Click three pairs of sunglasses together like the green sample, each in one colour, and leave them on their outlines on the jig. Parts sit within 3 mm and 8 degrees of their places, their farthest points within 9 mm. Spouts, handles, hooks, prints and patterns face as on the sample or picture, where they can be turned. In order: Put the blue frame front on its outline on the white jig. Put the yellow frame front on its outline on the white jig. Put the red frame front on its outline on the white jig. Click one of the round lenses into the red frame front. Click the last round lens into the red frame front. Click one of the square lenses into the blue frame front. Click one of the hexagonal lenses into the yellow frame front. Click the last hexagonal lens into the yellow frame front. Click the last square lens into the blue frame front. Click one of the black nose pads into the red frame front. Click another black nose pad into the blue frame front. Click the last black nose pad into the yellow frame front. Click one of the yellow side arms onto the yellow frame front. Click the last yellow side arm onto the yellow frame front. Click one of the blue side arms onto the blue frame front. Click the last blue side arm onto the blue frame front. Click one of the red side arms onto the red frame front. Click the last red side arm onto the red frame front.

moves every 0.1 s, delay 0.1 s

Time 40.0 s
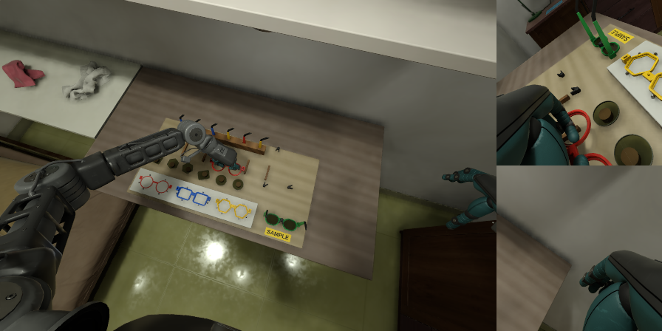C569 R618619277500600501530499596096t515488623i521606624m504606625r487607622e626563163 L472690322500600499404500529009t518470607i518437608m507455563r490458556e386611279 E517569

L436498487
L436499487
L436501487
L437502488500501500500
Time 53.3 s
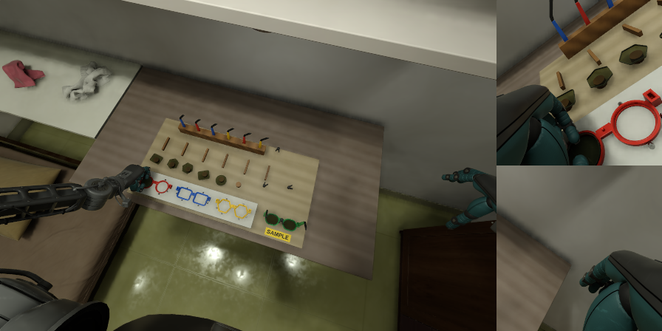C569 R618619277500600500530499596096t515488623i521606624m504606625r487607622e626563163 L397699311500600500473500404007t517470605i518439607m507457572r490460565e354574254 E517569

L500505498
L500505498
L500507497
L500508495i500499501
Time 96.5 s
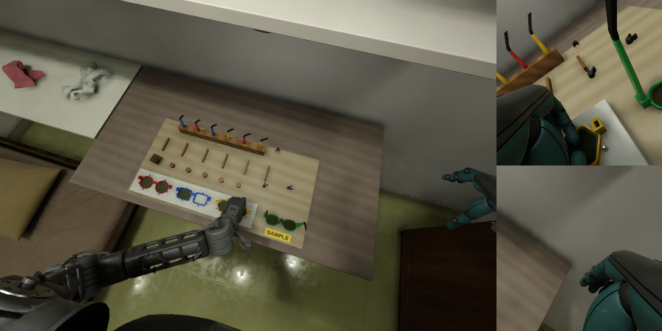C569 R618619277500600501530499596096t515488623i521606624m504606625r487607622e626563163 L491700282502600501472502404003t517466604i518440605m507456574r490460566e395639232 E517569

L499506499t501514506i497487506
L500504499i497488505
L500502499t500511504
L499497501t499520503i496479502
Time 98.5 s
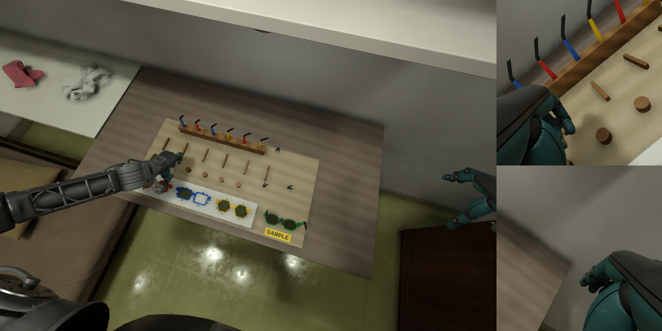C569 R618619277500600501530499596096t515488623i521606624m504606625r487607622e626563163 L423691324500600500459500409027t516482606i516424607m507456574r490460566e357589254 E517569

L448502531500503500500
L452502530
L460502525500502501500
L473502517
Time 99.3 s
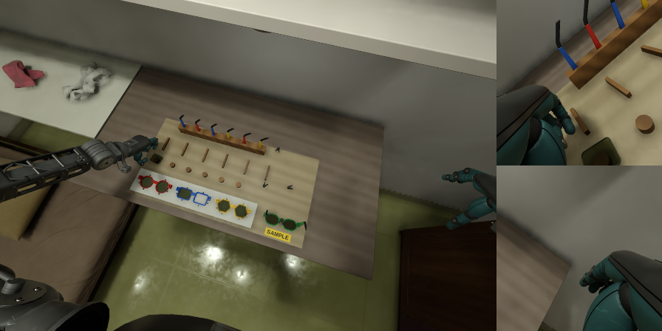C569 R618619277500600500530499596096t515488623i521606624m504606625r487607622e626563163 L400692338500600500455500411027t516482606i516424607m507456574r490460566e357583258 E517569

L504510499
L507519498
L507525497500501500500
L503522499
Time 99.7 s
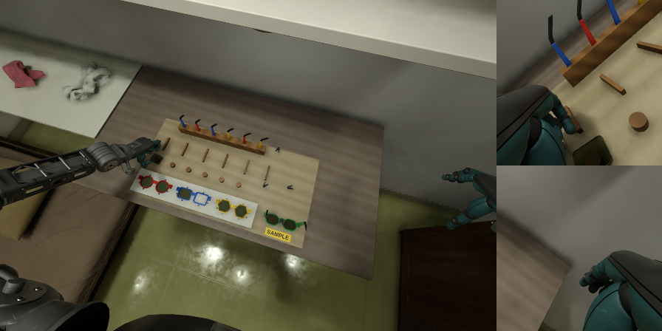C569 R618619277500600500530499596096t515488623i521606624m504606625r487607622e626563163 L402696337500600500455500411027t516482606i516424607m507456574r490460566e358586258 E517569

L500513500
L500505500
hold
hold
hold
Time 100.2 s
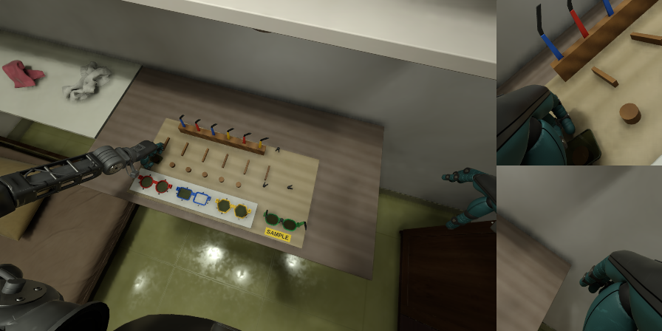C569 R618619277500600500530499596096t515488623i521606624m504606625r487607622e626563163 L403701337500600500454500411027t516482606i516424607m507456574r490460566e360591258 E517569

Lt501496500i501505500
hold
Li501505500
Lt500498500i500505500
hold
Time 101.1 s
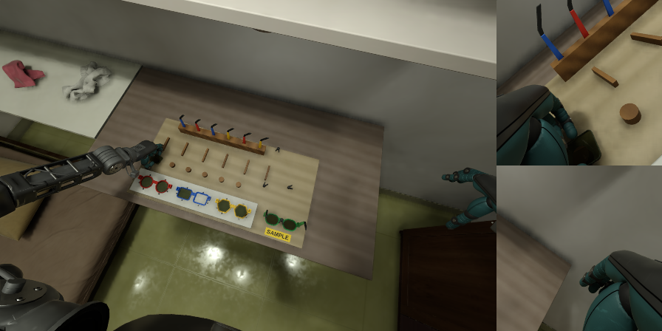C569 R618619277500600500530499596096t515488623i521606624m504606625r487607622e626563163 L403701337500600500454500411020t517479606i517431607m507456574r490460566e360591258 E517569

Lm500500497r500500497
L500496500t500497499i500505499m500500497r500500497
L500490500m500500497r500500497
L499489500m500500497r500500497
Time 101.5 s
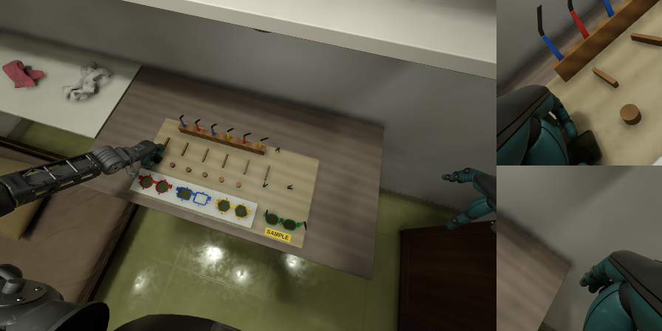C569 R618619277500600500530499596096t515488623i521606624m504606625r487607622e626563163 L403699337500600500454500411019t517478607i517431608m507456569r490460561e359590258 E517569

L499493500
Lm500500497r500499498
hold
hold
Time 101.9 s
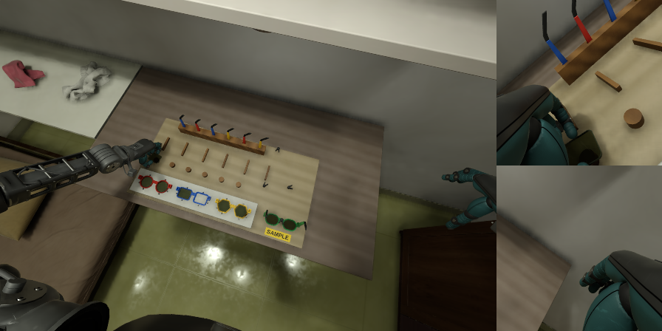C569 R618619277500600500530499596096t515488623i521606624m504606625r487607622e626563163 L402698337500600500454500411019t517478607i517431608m507456565r490459558e359588258 E517569

L508495494500499500500m500499499r500499499
L517491486499498500500
L529489475499498500500
L535489470500497499500
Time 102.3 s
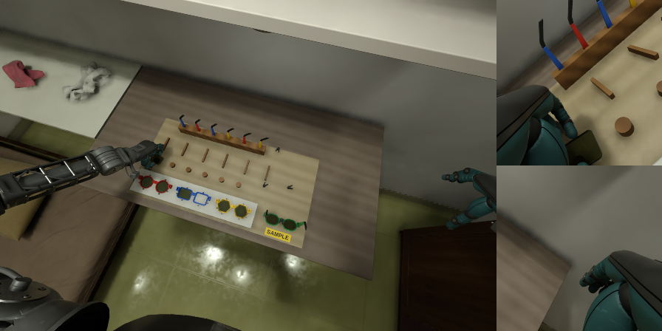C569 R618619277500600500530499596096t515488623i521606624m504606625r487607622e626563163 L408695332500600499456499410020t517478607i517431608m507455564r490458557e357587256 E517569

L541491466500496499500
L543493464500496498500
L544496463499497498500
L543498463499497498500
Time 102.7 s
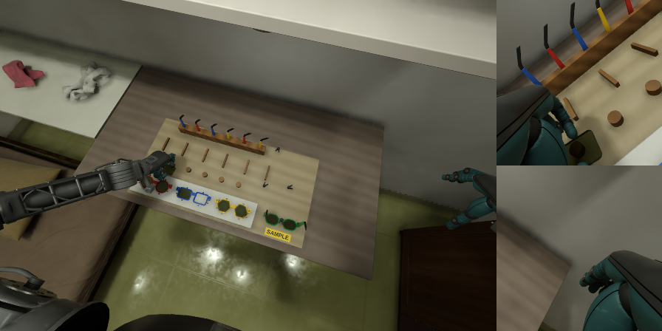C569 R618619277500600500530499596096t515488623i521606624m504606625r487607622e626563163 L425692318502600499460500408020t517478607i517431608m507455564r490458557e356590250 E517569

L544500463499496499500e505526486
L544502463500496499500e508531484
L543504464500497499500
L540506466499497499500
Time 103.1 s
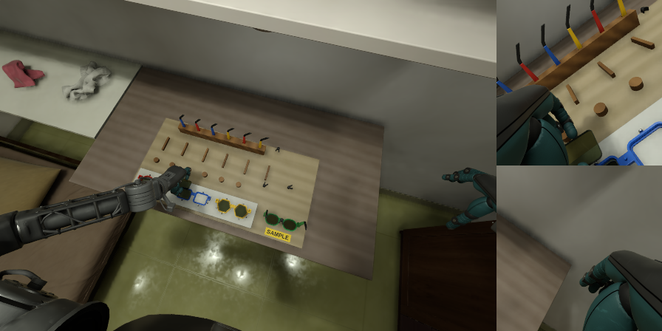C569 R618619277500600500530500596096t515488623i521606624m504606625r487607622e626563163 L442692303504600499465500406020t517478607i517431608m507455564r490458557e359602244 E517569

L533508471499497499500
L525508479500498499500
L514505489
hold
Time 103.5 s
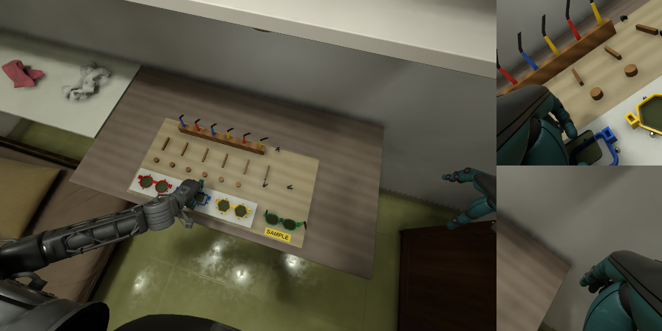C569 R618619277500600500530500596096t515488623i521606624m504606625r487607622e626563164 L453695294505600499468500405020t517478607i517431608m507455564r490458557e364612237 E517569

hold
hold
hold
L500501500
L500503499500499499500
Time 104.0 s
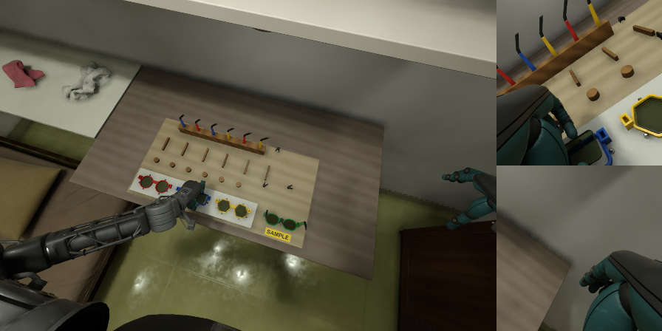C569 R618619277500600500530499596096t515488623i521606624m504606625r487607622e626563163 L453695294505600499468500405020t517478607i517431608m507455564r490458557e365613237 E517569

L500505499
L500506499
L499506500
L499506500
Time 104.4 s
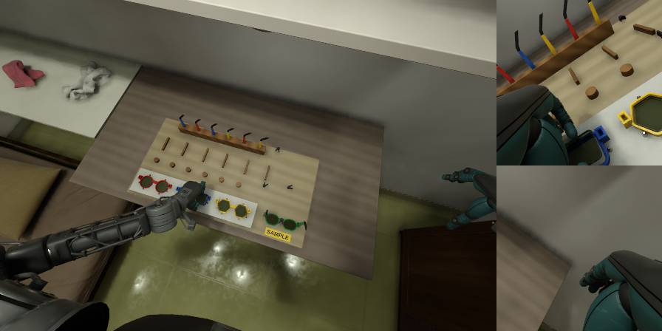C569 R618619277500600500530499596096t515488623i521606624m504606625r487607622e626563163 L453697294506600499468501405020t517478607i517431608m507455564r490458557e365614236 E517569

L499505500501499499500
L500505500
L500504500500500500500t499499499i500503499
Lt499500500i500501500
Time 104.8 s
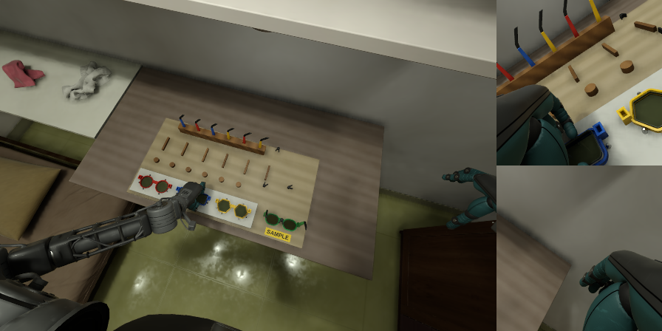C569 R618619277500600500530500596096t515488623i521606624m504606625r487607622e626563163 L453699294507600500469502405020t517478607i517431608m507455564r490458557e366615235 E517569

L500500500t500502500i500498500
Lt500505500i500495500
hold
Lt500502500
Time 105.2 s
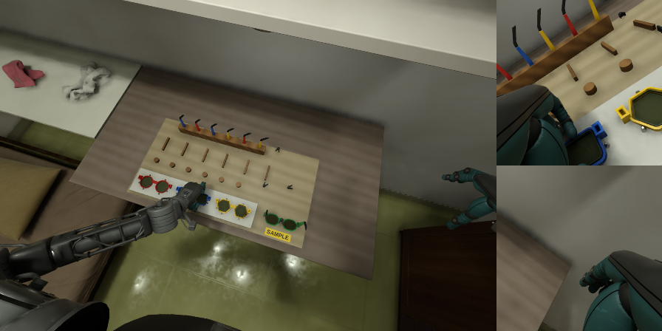C569 R618619277500600500530499596096t515488623i521606624m504606625r487607622e626563163 L453699294506600499469501405024t517481607i517428608m507455564r490458557e366615235 E517569

Li499499500
Lt500499500i499499500m500500502r500500501
L500499500m500501505r500501505
L500498500m500501507r500502506
L500498500500500502500t501488500i502511500m500501508r500501507
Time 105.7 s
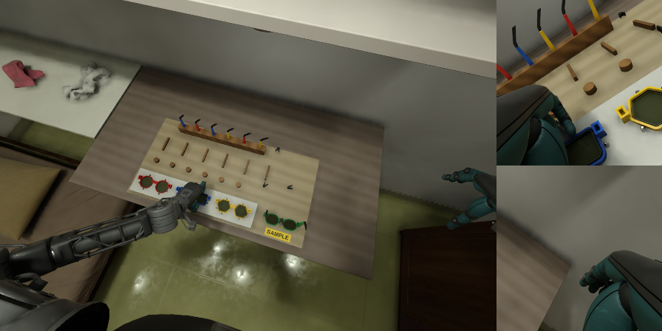C569 R618619277500600500530499596096t515488623i521606624m504606625r487607622e626563163 L453699294506600499469501405026t517481607i516425608m507456568r490459561e366614236 E517569

L500498500501500505500t499498499i500503499m500500504r500501504
L500499500501500505500t500498499i501504499m500500502
L500499500500500503500t500498500i500501499
Lt500501500i501505499m500500499r500500499
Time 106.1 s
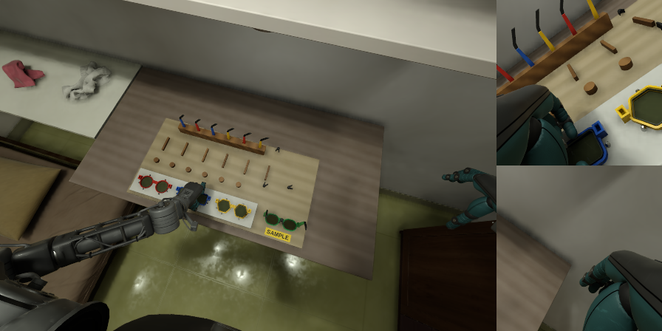C569 R618619277500600500530499596096t515488623i521606624m504606625r487607622e626563163 L453698294501600500469500405018t517477606i517431607m507456574r490460566e367616236 E517569

L500499501t500499500i500504500m499500500r500500501
Lt500496500i500503501r500500501
Lt501496500m500500501
Lt501496500
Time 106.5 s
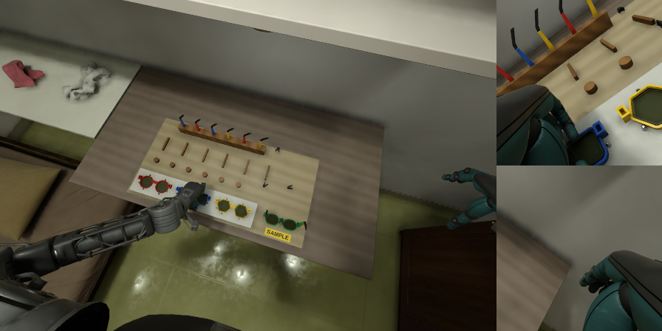C569 R618619277500600500530499596096t515488623i521606624m504606625r487607622e626563163 L453698294501600499469500405012t517473607i518435608m506457574r490460566e367616236 E517569

Lt500500499i500502499
L500501500t500498499i501504498m500500498r500500498
L500503500t500501500i500501500m500500501r500500499
L500504499t500498500i500502500m500500499r500500499
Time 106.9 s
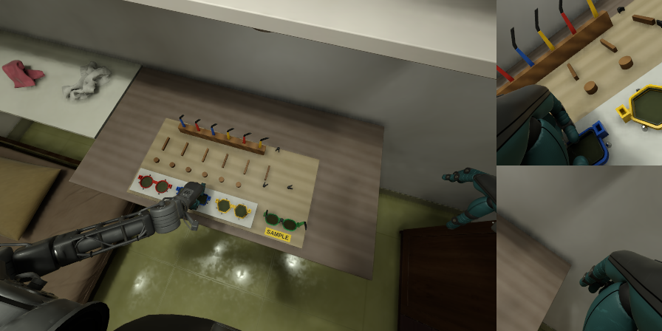C569 R618619277500600500530499596096t515488623i521606624m504606625r487607622e626563163 L453698294501600499469500405008t517471606i518438607m506457573r490460565e367616236 E517569

L500505499t500499501i500498501m500500501r500500501
L499505498
L499506497
L499508496i499498501
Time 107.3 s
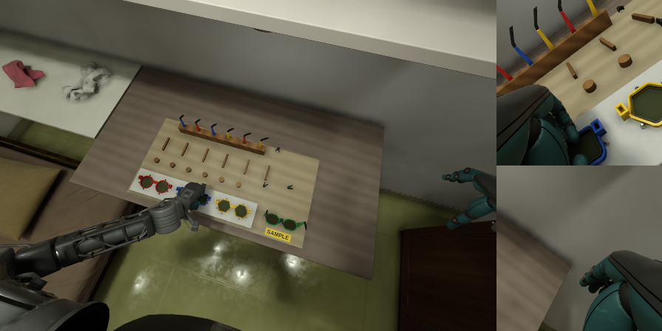C569 R618619277500600501530499596096t515488623i521606624m504606625r487607622e626563163 L453699294501600500469500405007t517469606i518438607m506457574r490460566e367616235 E517569

L499510496
L498512495i499498502
L498513495
L497514494i499497503
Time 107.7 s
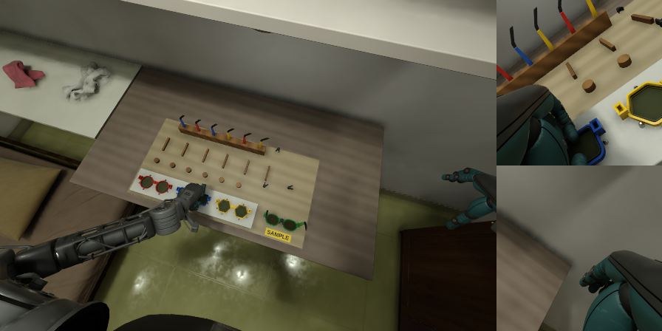C569 R618619277500600501530499596096t515488623i521606624m504606625r487607622e626563163 L453700294502600501468501405007t517468605i518436606m506457574r490460566e367616234 E517569

Lt501499501i500500501m500500499r500500499
Lt501498501i500502501m500500497r500500497
Li500502501
Lm500500497r500500497
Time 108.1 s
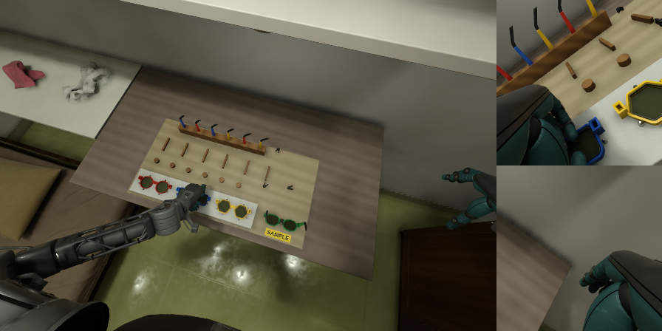C569 R618619277500600501530499596096t515488623i521606624m504606625r487607622e626563163 L453700294502600501468501405005t517467604i518437605m506457572r490460564e367616234 E517569

Lm500500498r500500497
L498509495t500501502i500501502r500500499
L499505497t500504502i500499502m500500502r500500502
L499501499t500506503i499498503m500500504r500500504
L500496500i499497503m500500504r500500504
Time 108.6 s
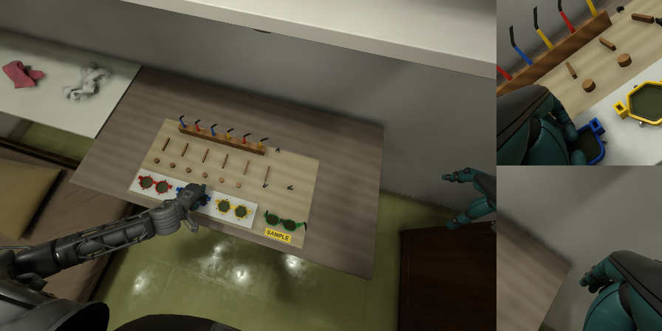C569 R618619277500600501530499596096t515488623i521606624m504606625r487607622e626563163 L453700294501600500469501405004t518466604i518437605m506457570r490460562e367617234 E517569

L500483501t500505503i499497503e495491508
L500468502e490484511
L500469502t500501500i500499500e491485509
L500485500i500500499e496493504
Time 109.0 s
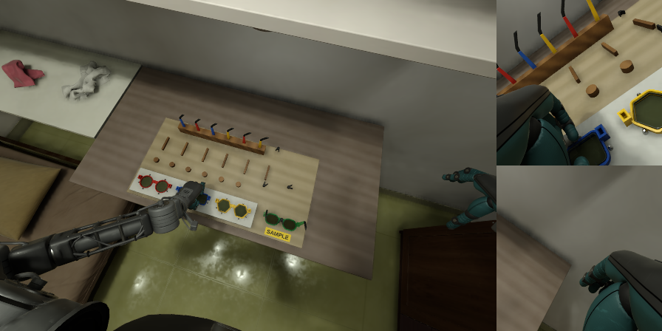C569 R618619277500600501530499596096t515488623i521606624m504606625r487607622e626563163 L452691294501600500469500405012t518472607i517434609m507457574r490460566e364612238 E517569

Le500498501
hold
hold
hold
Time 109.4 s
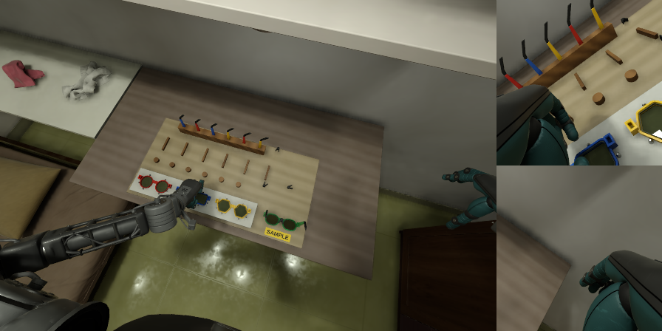C569 R618619277500600501530499596096t515488623i521606624m504606625r487607622e626563163 L453690294501600499469500405012t518472607i517434608m507457574r490460566e364611238 E517569

hold
Lt500501503i499497505
Lt501510512i498487514
Lt500523517i497472516
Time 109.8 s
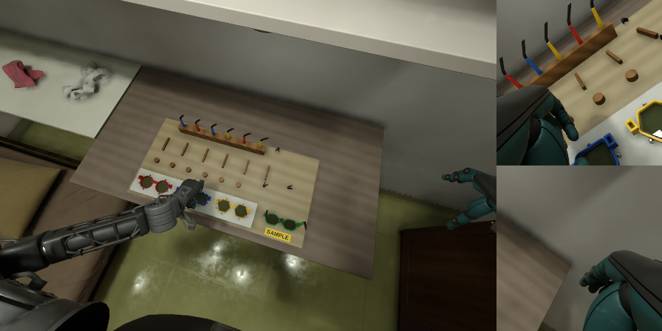C569 R618619277500600500530499596096t515488623i521606624m504606625r487607622e626563163 L453690294501600499469500405017t518475612i516429615m506457574r490460566e364612238 E517569

Lt498533513i499470510
Lt498529504i501477501
Lt498516499i501489498
Lt499506498
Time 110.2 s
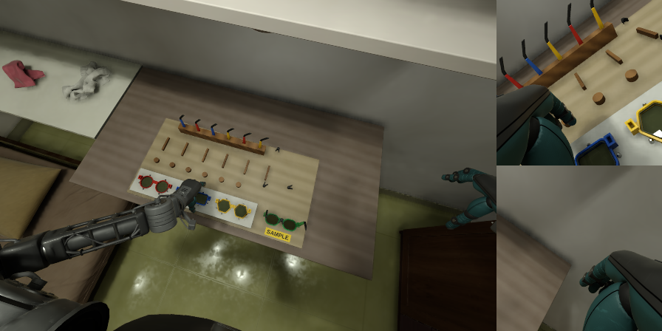C569 R618619277500600500530499596096t515488623i521606624m504606625r487607622e626563163 L453690294501600499469500405068t516510624i515398625m506457574r490460566e364612238 E517569

hold
hold
hold
hold
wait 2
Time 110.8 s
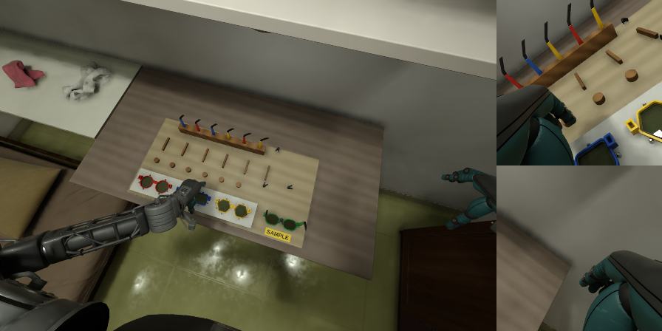C569 R618619277500600500530499596096t515488623i521606624m504606625r487607622e626563163 L453690294501600499469500405070t516512623i515396624m506457574r490460566e364612238 E517569

L513498502500493500500t500482502i500512501
L528497505500485500500
L546497507500476500500t500485501i500512500
L555498509500471500500t500489500i500510500
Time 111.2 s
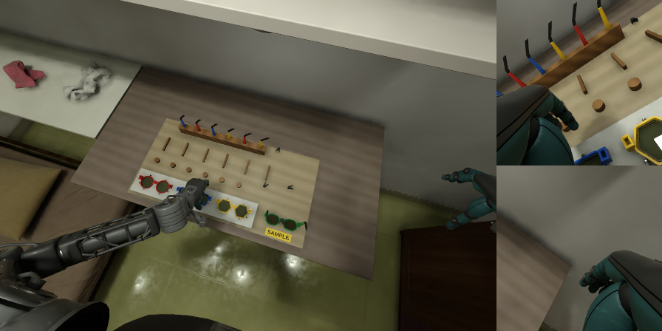C569 R618620277500600500530500596096t515488623i521606624m504606625r487607622e626563163 L460689295501600499481499402049t516496625i515408626m506457574r490460566e370619236 E517569

L561498510500468500500t500487500i500512500e590561493
L563499511500467501500t500487500i500512500e597548500
L564499511500466501500t500490500i500511500e601534505
L564500510500466500500t500492500i500512500e600520507
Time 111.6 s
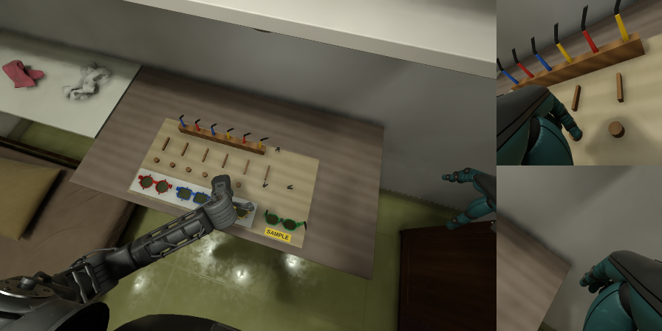C569 R618619277500600500530500596096t515488623i521606624m504606625r487607622e626563164 L486689300500600499531499405025t515480625i515424626m506457574r490460566e413645233 E517569

L564502509500467500500t500491500i500511500e596507512
L561503509500469500500t500497499i500505499m500500499r500500499e584495524
L552503508500474500500t500497500i500503500m499500500r499500500e565488531
L538503507501480500500t500497499i500504499e545485531
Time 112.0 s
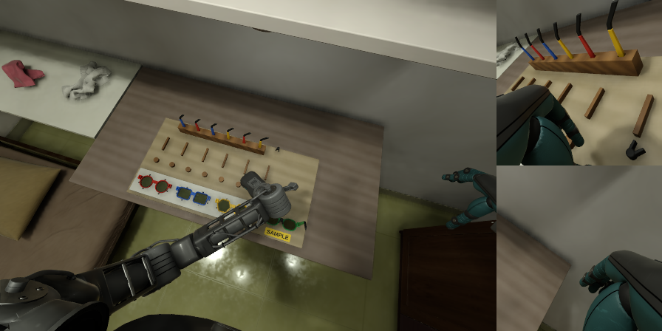C569 R619619277500600500530499596096t515488623i521606624m504606625r487607622e626563164 L510689304501600500567499426014t516474624i515434625m506457574r490460566e446645242 E517569

L519503504500488500500t500493498i501508498m500500498r500499498e524490519
Lt500499500i500502500m500499500r501500500
L500501500t500496499i500503499m500500499r500500499
Lt499501501i499498501m500500502r500500501
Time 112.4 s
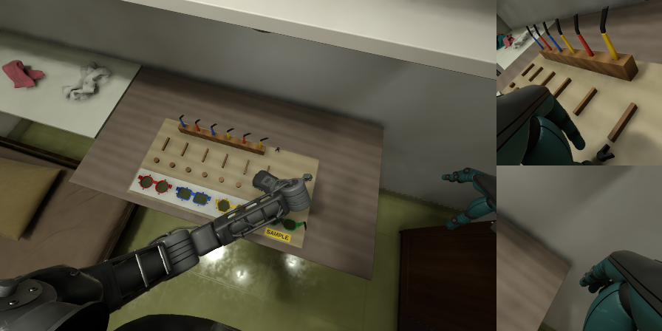C569 R618619277500600500530500596096t515488623i521606624m504606625r487607622e626563163 L515690305500600500575500434007t516470624i516438625m506456573r490460565e453642247 E517569

Lt499502501i499497501r500500501
L501502502i499496501
L501507506e498498511
L502512509501501500500e497496518
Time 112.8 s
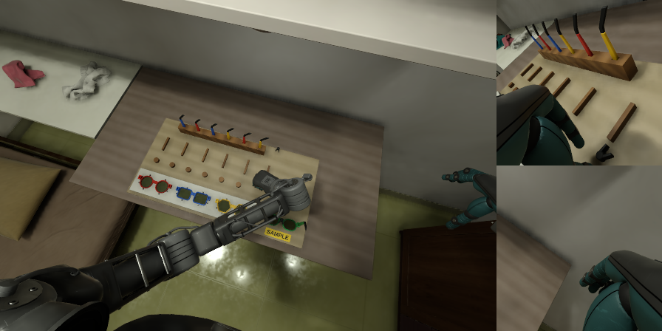C569 R618619277500600500530500596096t515488623i521606624m504606625r487607622e626563163 L516691306501600500575499434011t515471625i515435625m506457574r490460566e453642248 E517569

L501516509e497495519
L500517506e498496514
L500516502e499497510
L500511501e499498506
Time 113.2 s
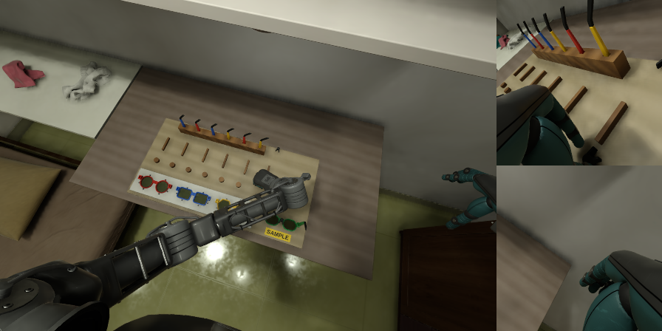C569 R618620277500600500530499596096t515488623i521606624m504606625r487607622e626563163 L516698308500600501574500433011t515472625i515435625m506457574r490460566e452640254 E517569

L500505500
hold
hold
L500500500t500494500i500505500
hold
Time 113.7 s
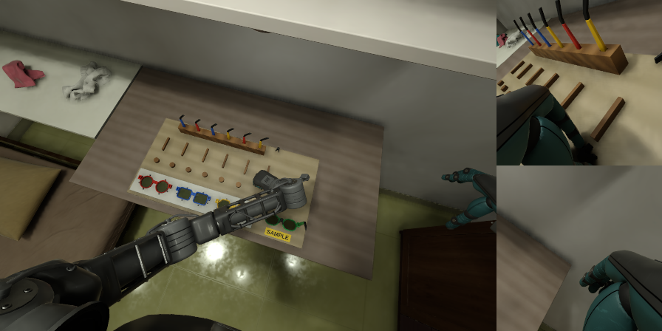C569 R618620277500600500530499596096t515488623i521606624m504606625r487607622e626563163 L516699308501600501574500433010t515471625i515435625m506457574r490460566e451640255 E517569

Lt501494500i501505500
Lt500495500i501506500
Lt500495500i501505500
Lt500499499i500502499
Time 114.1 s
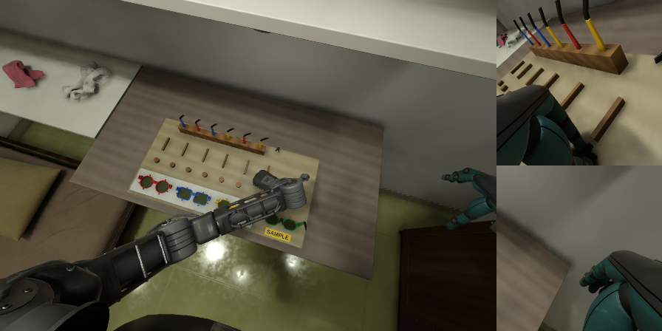C569 R618620277500600500530499596096t515488623i521606624m504606625r487607622e626563163 L516699309501600501574500433001t515465625i516441626m506457574r490460566e451640255 E517569

Lt501495498i501506498m500500499r500500499
Lt501492497i501508497m500500497r500500497
Li501507498
Lm500500497r500500497e499499504
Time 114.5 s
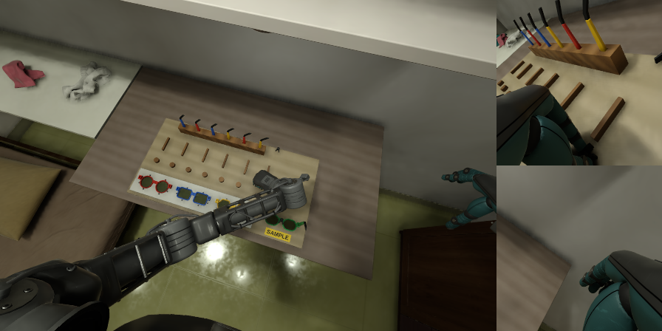C569 R618620277500600500530499596096t515488623i521606624m504606625r487607622e626563163 L516699309501600501574500433000t515464624i516442625m506456573r490460564e451640255 E517569

L500496500m500500497r500500497e497498509
L500489501m500500497e495497513
L501488501m500500497r500500497e496497512
L500493500
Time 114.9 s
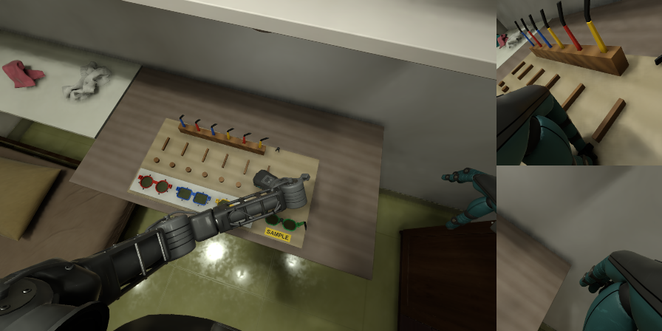C569 R618620277500600500530500596096t515488623i521606624m504606625r487607622e626563163 L516696309501600501574500433000t515464624i516442626m506456569r490460561e450639259 E517569

Lm500500497r500499498
hold
hold
L489497501500508500500m500499498r500499499
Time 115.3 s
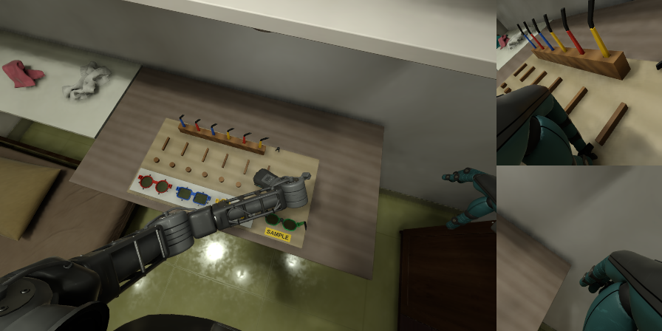C569 R618619277500600500530500596096t515488623i521606624m504606625r487607622e626563163 L516695308501600501574500433000t515464624i516442626m506456566r490459558e450639259 E517569

L478494501500516500500
L463492501500525501500
L456491501500530500500e427498509
L452492501500534500500e417490510
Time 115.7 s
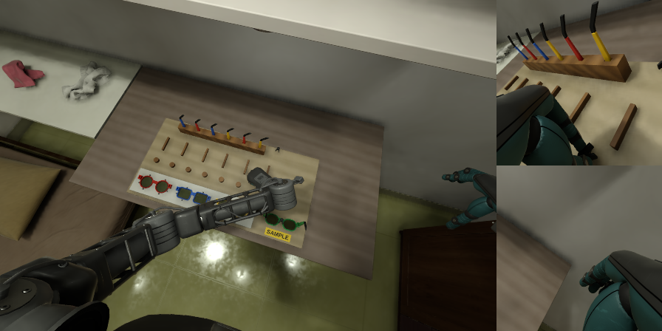C569 R618619277500600501530499596096t515488623i521606624m504606625r487607622e626563163 L506693309500600500556500417000t515464624i516442626m506455564r490458557e429640261 E517569

L450493501500535500500e416481509
L450494501500535500500e417472506
L450494502500535500500e420462505
L449496501500535500500e424453503
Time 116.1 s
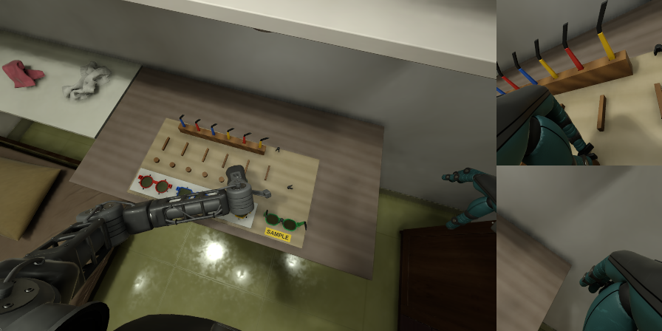C569 R618619277500600500530500596096t515488623i521606624m504606625r487607622e626563163 L489690309500600501517501401000t515464624i516442626m506455564r490458557e404634264 E517569

L449497501500535500500
L449497501500535499500
L449497502500535499500
L449498502499535499500
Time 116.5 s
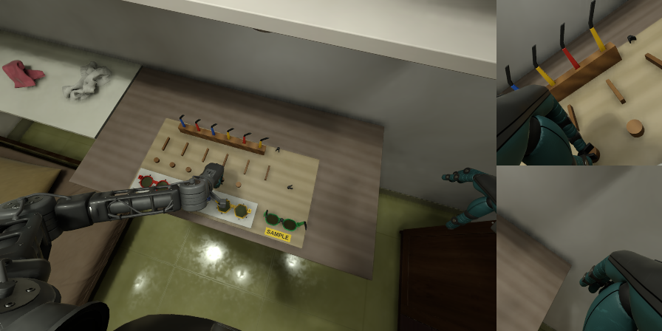C569 R618619277500600501530499596096t515488623i521606624m504606625r487607622e626563163 L467689309501600501463501407000t515464624i516442626m506455564r490458557e371608264 E517569

L451499502499534499500
L459499502500528499500
L467499502500522499500
L473500500499519500500
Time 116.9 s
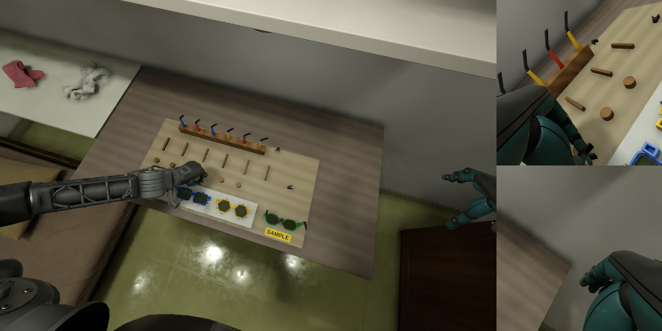C569 R618619277500600501530499596096t515488623i521606624m504606625r487607622e626563163 L449688309502600500428501431000t515464624i516442626m506455564r490458557e361589262 E517569

L475500502499518500500
L479500501500515500500
L482500501500512499500
L484501500500511500500
